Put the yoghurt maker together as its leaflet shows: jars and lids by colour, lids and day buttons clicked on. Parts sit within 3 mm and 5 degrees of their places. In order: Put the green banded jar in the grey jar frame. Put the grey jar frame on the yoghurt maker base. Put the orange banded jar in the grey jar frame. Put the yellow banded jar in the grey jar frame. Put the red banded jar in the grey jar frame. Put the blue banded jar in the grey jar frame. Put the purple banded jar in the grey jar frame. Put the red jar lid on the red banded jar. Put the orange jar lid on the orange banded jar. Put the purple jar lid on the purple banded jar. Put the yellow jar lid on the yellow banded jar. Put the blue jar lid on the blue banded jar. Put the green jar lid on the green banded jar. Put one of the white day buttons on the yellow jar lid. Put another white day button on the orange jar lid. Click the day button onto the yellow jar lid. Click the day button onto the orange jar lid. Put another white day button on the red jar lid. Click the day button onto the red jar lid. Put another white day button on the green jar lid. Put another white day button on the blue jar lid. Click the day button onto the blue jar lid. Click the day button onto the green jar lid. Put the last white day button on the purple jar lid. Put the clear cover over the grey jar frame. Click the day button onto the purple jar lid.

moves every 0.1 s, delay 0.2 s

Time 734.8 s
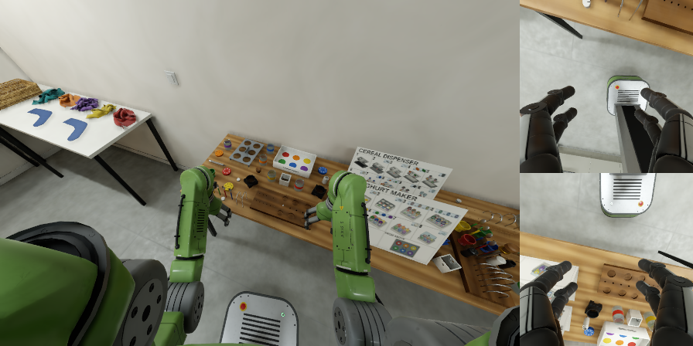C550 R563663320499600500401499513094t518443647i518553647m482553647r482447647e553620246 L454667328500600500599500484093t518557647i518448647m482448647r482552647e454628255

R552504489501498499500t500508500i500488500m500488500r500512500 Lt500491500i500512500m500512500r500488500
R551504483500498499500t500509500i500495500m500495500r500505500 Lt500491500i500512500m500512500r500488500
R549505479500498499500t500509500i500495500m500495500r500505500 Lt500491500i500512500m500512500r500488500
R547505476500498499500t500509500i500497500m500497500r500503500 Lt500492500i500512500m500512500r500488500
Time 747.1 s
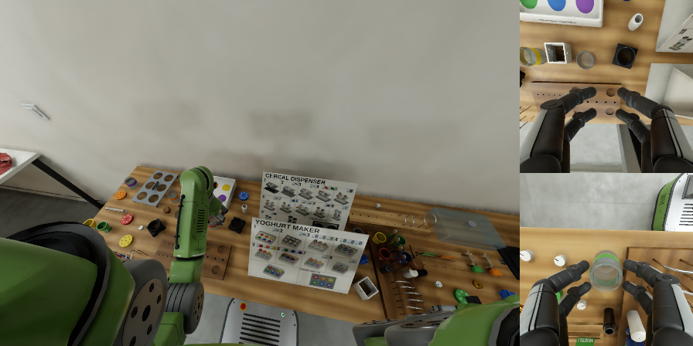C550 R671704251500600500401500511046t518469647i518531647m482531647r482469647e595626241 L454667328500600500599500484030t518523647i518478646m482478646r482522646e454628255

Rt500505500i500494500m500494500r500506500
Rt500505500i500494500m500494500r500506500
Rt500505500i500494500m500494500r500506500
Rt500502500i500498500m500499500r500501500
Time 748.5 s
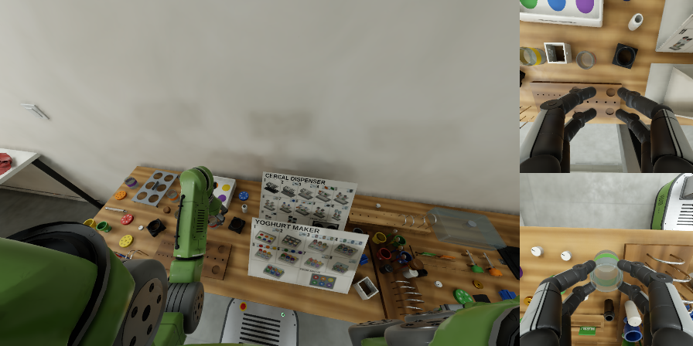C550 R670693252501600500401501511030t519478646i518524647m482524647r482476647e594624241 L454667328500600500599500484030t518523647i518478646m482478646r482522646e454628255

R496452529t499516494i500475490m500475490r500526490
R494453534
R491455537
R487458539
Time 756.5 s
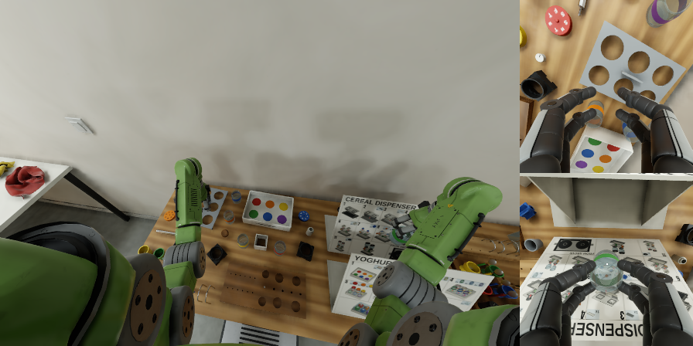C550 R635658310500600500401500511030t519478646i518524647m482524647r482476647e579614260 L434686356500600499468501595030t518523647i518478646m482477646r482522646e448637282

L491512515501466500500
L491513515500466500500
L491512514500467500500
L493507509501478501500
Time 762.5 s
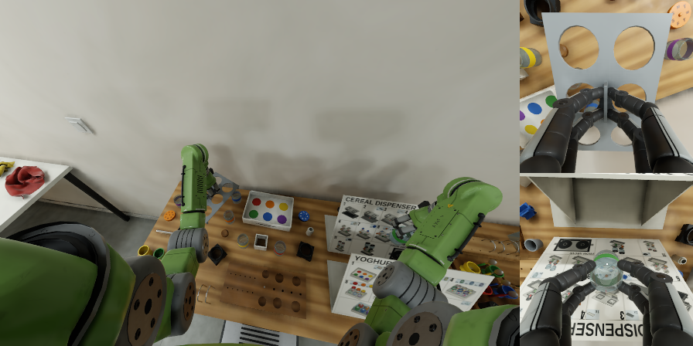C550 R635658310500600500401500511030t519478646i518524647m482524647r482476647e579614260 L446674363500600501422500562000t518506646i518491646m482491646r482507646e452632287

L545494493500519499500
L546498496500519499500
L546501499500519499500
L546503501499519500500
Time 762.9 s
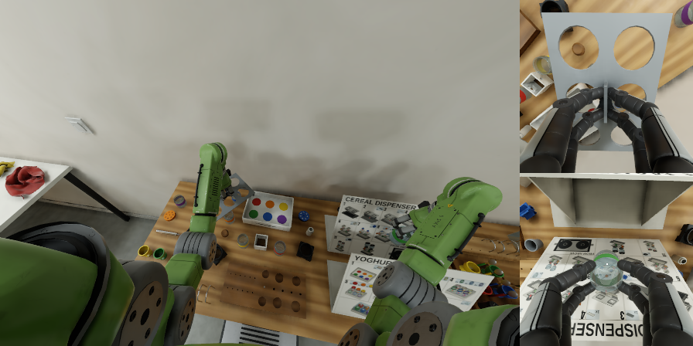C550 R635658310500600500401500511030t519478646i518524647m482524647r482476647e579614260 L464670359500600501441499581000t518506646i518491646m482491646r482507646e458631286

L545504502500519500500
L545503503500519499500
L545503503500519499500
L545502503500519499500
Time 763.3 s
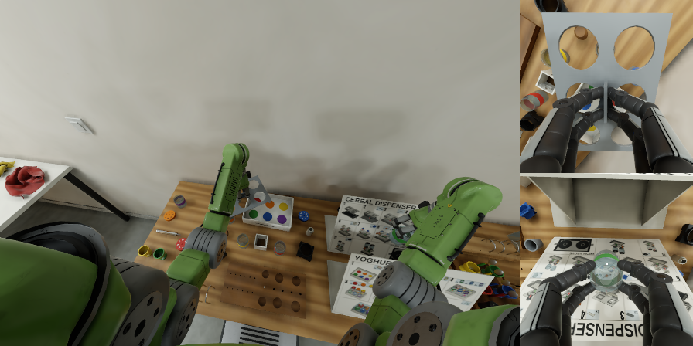C550 R635658310500600500401500511030t519478646i518524647m482524647r482476647e579614260 L481672360499600500462500593000t518506646i518491646m482491646r482507646e463630288

L545503502501518499500
L542510501501518499500
L536517500501518499500
L521513499501512499500
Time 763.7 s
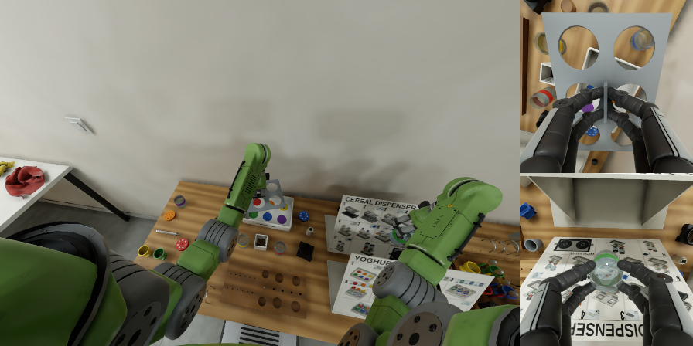C550 R634658310500600500401500511030t519478646i518524647m482524647r482476647e579614259 L503674362499600500492500600000t518506646i518491646m482492646r482507646e473628293

L507506499501505499500
L501506499500503499500
L502511499500505499500
L503519499500508499500
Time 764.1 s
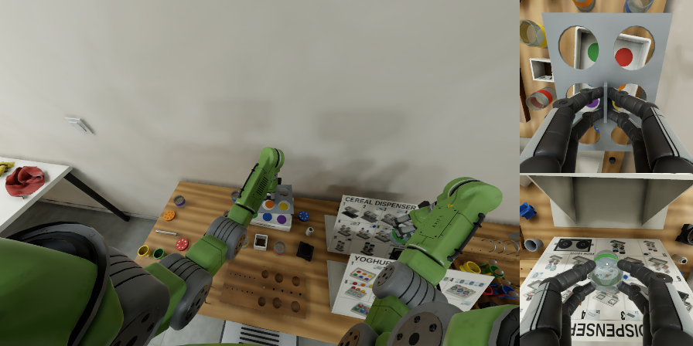C550 R634658310500600500401500511030t519478646i518524647m482524647r482476647e578614259 L511679362500600500507500600000t518506646i518491646m482492646r482507646e476628294

L503524500501510499500
L501518499501507499500
hold
hold
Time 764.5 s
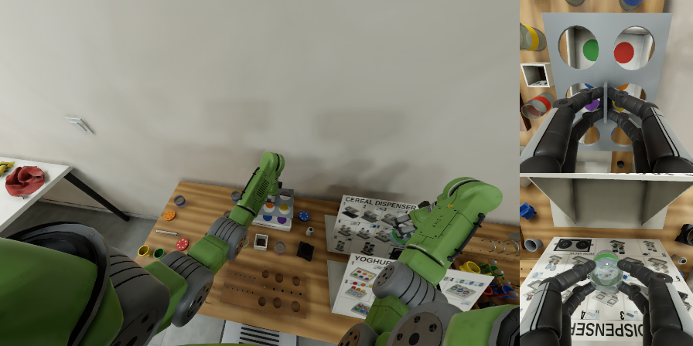C550 R634658310500600500401500511030t519478646i518524647m482524647r482476647e579614259 L513688362500600500519500598000t518506646i518491646m482491646r482507646e476630294

L498499499500500500500
hold
hold
hold
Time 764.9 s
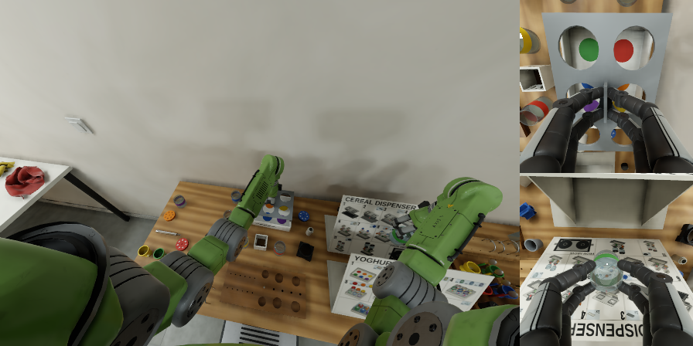C550 R634658310500600500401500511030t519478646i518524647m482524647r482476647e578614259 L513688362501600500519500598000t518506646i518491646m482491646r482507646e476630293

L498502499
L498505498500501501500
L497508498
L497510498
L497511499
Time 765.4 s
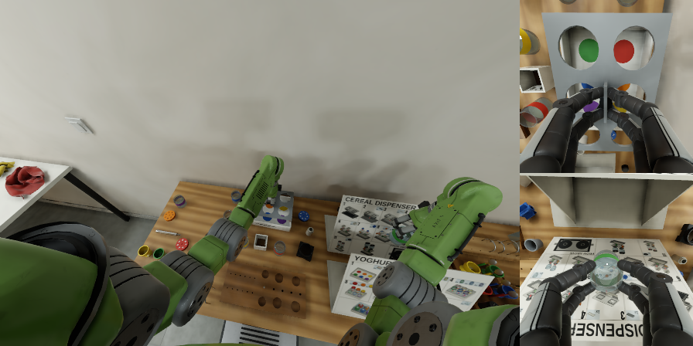C550 R634658310500600500401500511030t519478646i518524647m482524647r482476647e578614259 L512690362500600500520500598000t518506646i518491646m482491646r482507646e476630293

L498511499
L498510499
L498509498
L499510498t500487493i500520490m500518491r500482491
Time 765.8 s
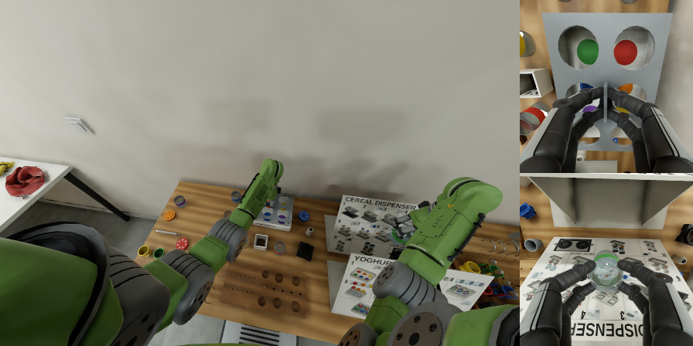C550 R634658310500600500401500511030t519478646i518524647m482524647r482476647e578614259 L512695362499600500520501598000t518506646i518491646m482491646r482507646e476631293

Ri501482493m501482493r501519493 L499511499
L499509499
L498505499
L499502500
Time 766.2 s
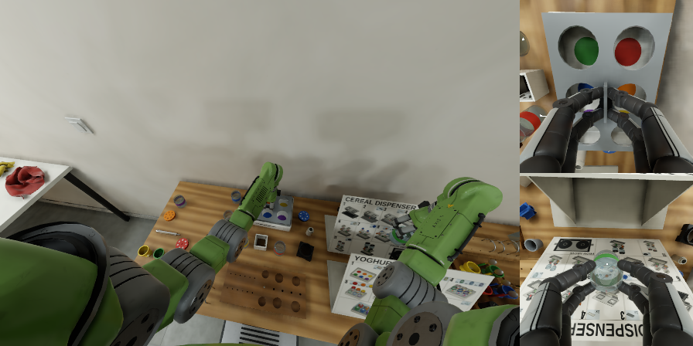C550 R634658310500600500401500511030t519478646i518524647m482524647r482476647e578614259 L512699362499600500520500598000t518506646i518491646m482491646r482507646e476632293

hold
L499500499
hold
hold
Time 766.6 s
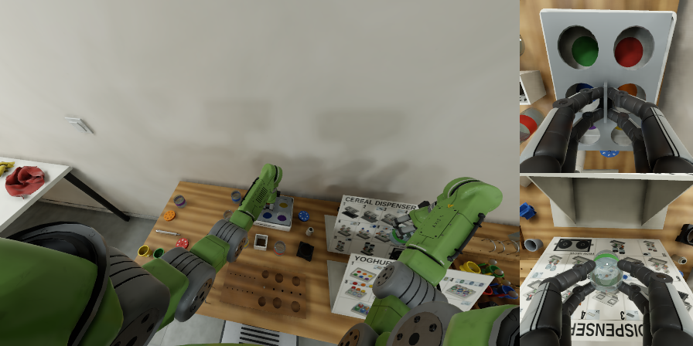C550 R634658310500600500401500511030t519478646i518524646m482523647r482476647e578614259 L512701362499600500520500598000t518506646i518491646m482491646r482507646e476632293

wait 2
L500500499500501499500
L501501499500502499500
L501503499
L500505499
L499505499
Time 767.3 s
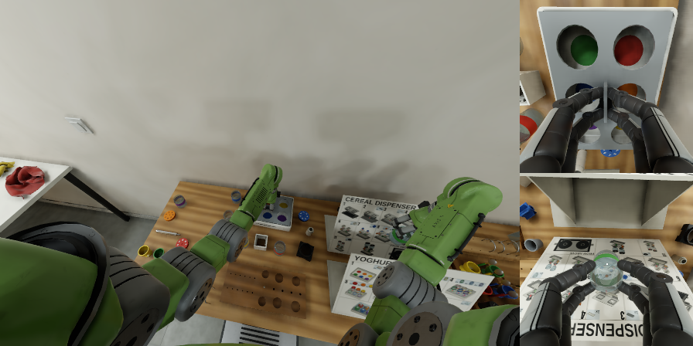C550 R634658310500600500401500511030t519478646i518524646m482523647r482476647e578614259 L512702362500600500522500598000t518506646i518491646m482491646r482507646e476632293

L499503500
L499502499
L499501499
hold
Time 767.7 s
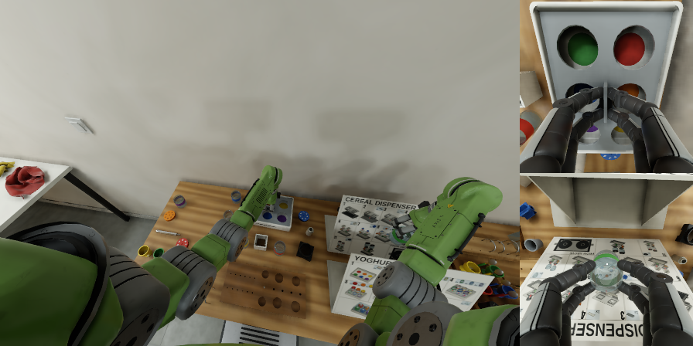C550 R634658310500600500401500511030t519478646i518524646m482523647r482476647e578614259 L512704362500600500522500598000t518506646i518491646m482492646r482507646e476632294

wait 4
L499500499t500493497i500511495m500509496r500491496
Lt500500499i500501500m500501500r500499500
Lt500501500i500499500m500499500r500501500
L498500499500500500500t500502500i500499500m500499500r500502500
Lt500502500i500498500m500498500
L499500499t500502500i500498500m500497500r500502500
Lt500509500i500491500m500491500r500509500
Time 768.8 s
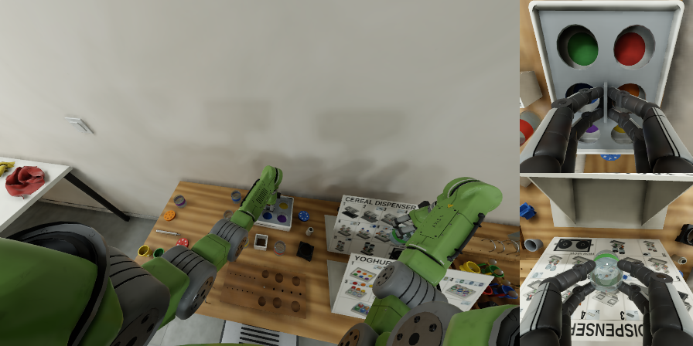C550 R634658310500600500401500511030t519478646i518524646m482523647r482476647e579614260 L512704362500600500522500598003t518508646i518489647m482490647r482509646e477632294

Li500493500m500493500
L499494499t500507501
L499489499m500498500
L497482499t500502500m500499500
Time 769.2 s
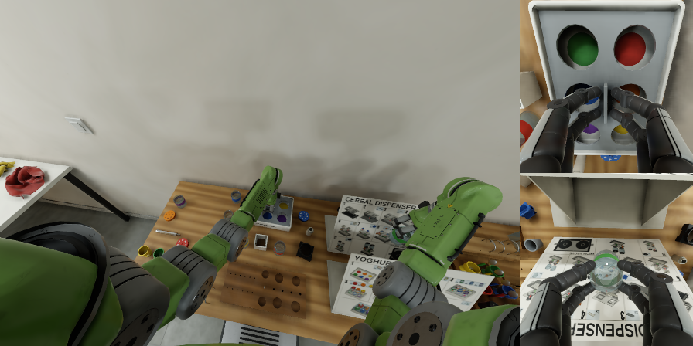C550 R634658310500600500401500511030t519478646i518524646m482523647r482476647e578614259 L512704362500600500522500598019t518517646i518482646m482483647r482517646e476632294

L494477498t500501500r500501500
L482476496
L469479493
L456484490500499500500
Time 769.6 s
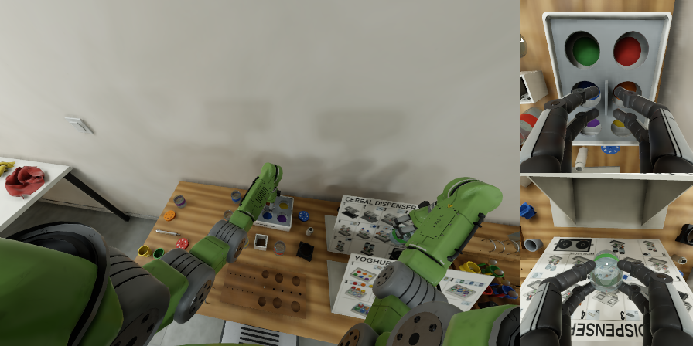C550 R634658310500600500401500511030t519478646i518524646m482523647r482476647e578614259 L511697361500600500522500598022t518519646i518481647m482481647r482519646e474632292

L449488489
L446492488
L447495488499499501500
L446499488
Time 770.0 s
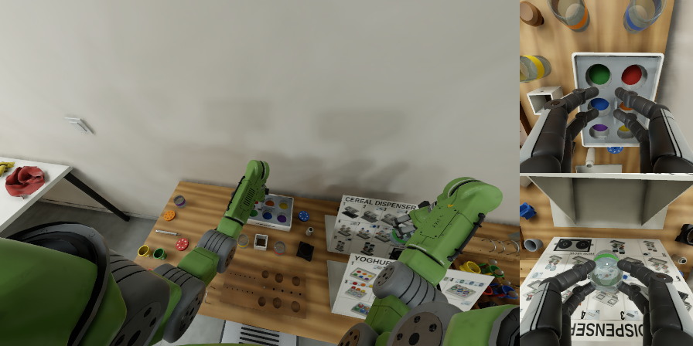C550 R634658310500600500401500511030t519478646i518524646m482523647r482476647e579614260 L493690358500600501521499598022t518519647i518481647m482481647r482519646e465636284

L449503489
L466503492
L484502496
L490501497
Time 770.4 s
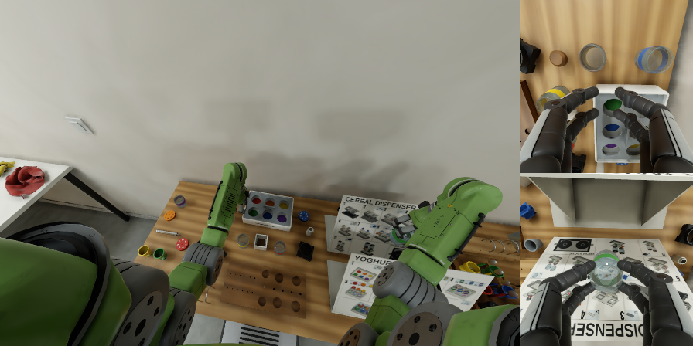C550 R635658310500600500401500511030t519478646i518524646m482523647r482476647e579614260 L475690354500600500520500598022t518519647i518481647m482481647r482519646e459638278

L486503496
L477505495500499500500
L470507493
L478504494
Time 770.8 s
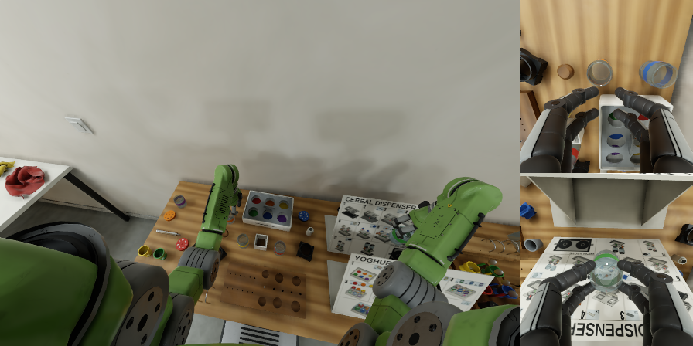C550 R634658310500600500401500511030t519478646i518524646m482523647r482476647e579614260 L467691352500600500520500598022t518519647i518481647m482481647r482519646e457639275

L491501497
L498500499
hold
hold
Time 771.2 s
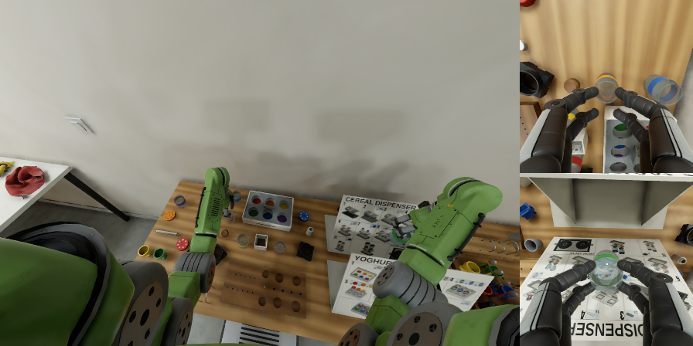C550 R635658310500600500401500511030t519478646i518524646m482523647r482476647e579614260 L460693351500600500519500598022t518519647i518481647m482481647r482519646e456639274

hold
hold
L500505500t500503500i500497500m500497500r500503500
L500511500t500508500i500491500m500491500r500508500
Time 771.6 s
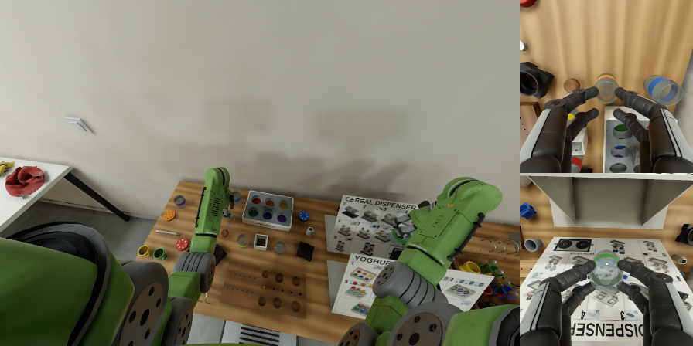C550 R634658310500600500401500511030t519478646i518524646m482523647r482476647e579614260 L460693350500600500519500598022t518519647i518481647m482481647r482519646e455639274

L500516500t500513500i500486500m500486500r500514500
L500517500t500513500i500486500m500486500r500514500
L499516499i500491500m500491500
L499515498
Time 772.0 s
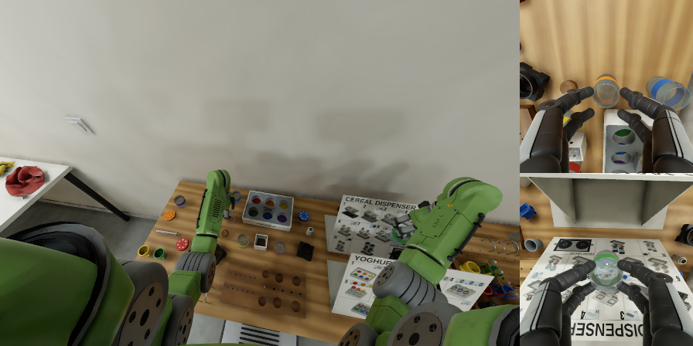C550 R635658310500600500401500511030t519478646i518524646m482523647r482476647e579614260 L461699351500600500519500598046t518531647i518469647m482469647r482530647e455641274

L499511499
L499507499
hold
hold
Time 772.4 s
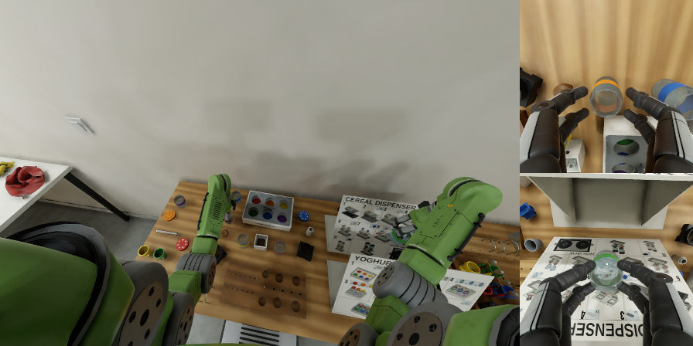C550 R635658310500600500401500511030t519478646i518524646m482523647r482476647e579614260 L460704351500600500519500598053t518535647i518466647m482466647r482535647e455642274

L500500499
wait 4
Lt500495500i500505500m500505500r500495500
hold
Lt500495500i500505500m500505500r500495500
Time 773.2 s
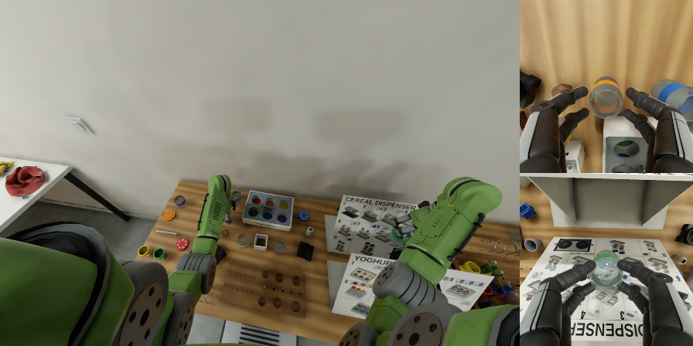C550 R635658310500600500401500511030t519478646i518524646m482523647r482476647e579614260 L461704351500600500519500598052t518534647i518466647m482466647r482535647e455642274

Lt500495500i500505500m500505500r500495500
Lt500495500i500505500m500505500r500495500
Lt500495500i500505500m500505500r500495500
Lt500495500i500505500m500505500r500495500
